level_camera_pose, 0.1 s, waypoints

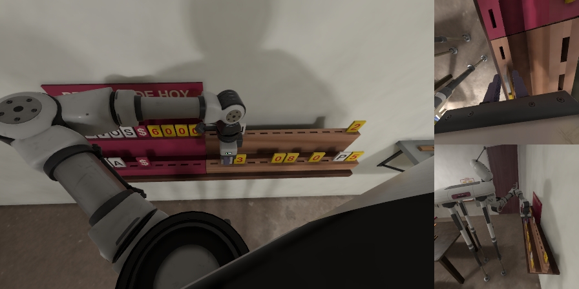R 32 485 318, 1 100 -1, -3 1 100, 26. Base. Head -23 52. Camera 1427, 0 79 61, 100 0 0
R508621329501600499497501600026 B500500500 E500500

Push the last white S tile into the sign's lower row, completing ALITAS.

R508622329501600501498499600026 E505499
